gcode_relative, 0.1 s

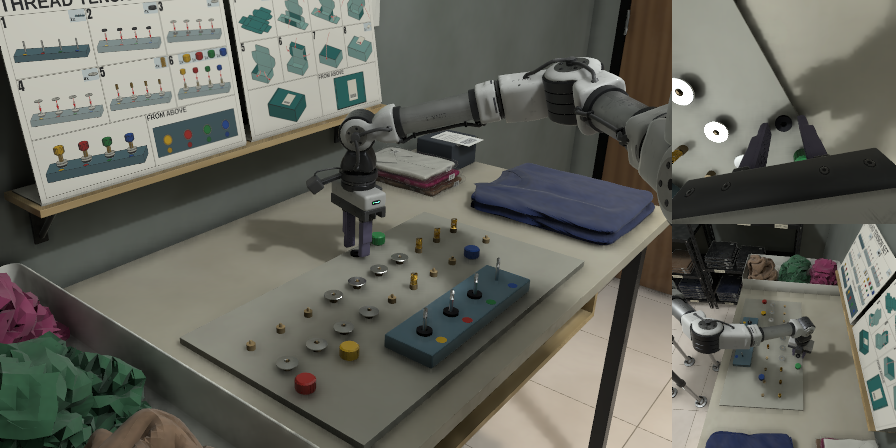R 840 0 32, 1 0 -100, 99 -12 1, 38. Base. Camera -42 793 597, 70 -59 -40, -64 -77 0

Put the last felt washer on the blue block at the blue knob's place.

G91 G1 X0.0 Y0.1 Z-1.5 A0.0 B0.0 C0.0 S20.1
